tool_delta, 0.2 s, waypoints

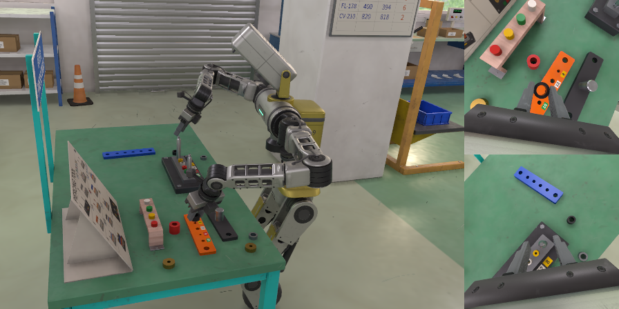R -185 692 1807, -47 87 15, 32 0 95, 46. L -73 767 1249, -31 87 38, 78 0 63, 29. Base. Camera 861, 2 40 92, 100 -6 0

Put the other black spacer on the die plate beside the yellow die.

R515544529514501475500 L556533514500500500471 B500500500
